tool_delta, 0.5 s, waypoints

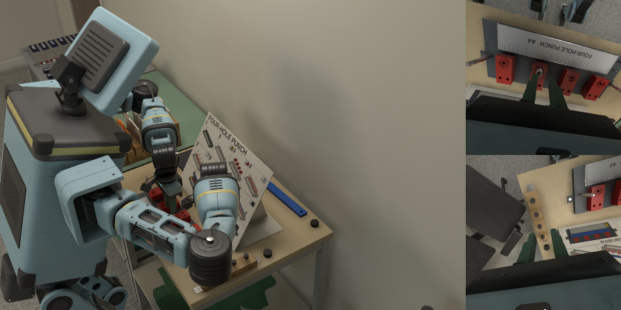R -87 1097 1101, 0 100 0, -52 0 85, 30. L -255 1185 1308, 0 100 0, -52 0 85, 23. Base. Camera 1280, -2 60 80, 100 4 0

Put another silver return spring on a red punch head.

L435672487500492500503 B500500500
